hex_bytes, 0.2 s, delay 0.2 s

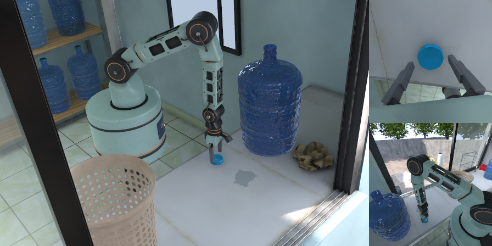R 32 1153 1522, -1 100 0, -47 0 -88, 74. Camera 1190, -5 53 84, 100 10 0

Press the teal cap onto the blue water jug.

800802800800800801134
